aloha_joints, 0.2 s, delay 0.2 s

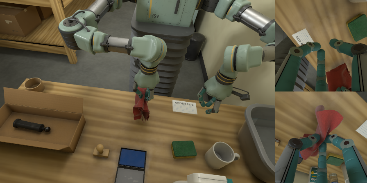R joints 81 21 -85 105 -136 115 133, 455 -44 151, 0 0 -100, -5 100 0, 8, tips 0 -11 148, 9 9 147, -8 9 147. L joints 84 45 -86 110 -131 110 34, 471 214 164, 0 0 -100, 100 9 0, 16, tips 0 29 147, 9 -5 147, -8 -5 146. Torso joints 465. Camera 890 -54 676, -66 -3 -75, -12 99 6
[1.458, 0.782, -1.502, 1.915, -2.278, 1.927, 0.592, 0.11, 0.000, 0.029, 0.147, 0.009, -0.005, 0.147, -0.008, -0.005, 0.146, 1.410, 0.359, -1.488, 1.828, -2.377, 2.004, 2.315, 0.05, 0.000, -0.011, 0.148, 0.009, 0.009, 0.147, -0.008, 0.009, 0.147, 0.465]

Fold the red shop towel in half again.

[1.458, 0.782, -1.502, 1.914, -2.278, 1.927, 0.592, 0.11, 0.000, 0.028, 0.147, 0.010, -0.006, 0.146, -0.008, -0.005, 0.147, 1.393, 0.216, -1.499, 1.719, -2.400, 1.997, 2.353, 0.00, 0.000, -0.004, 0.144, 0.009, 0.005, 0.147, -0.009, 0.005, 0.147, 0.465]
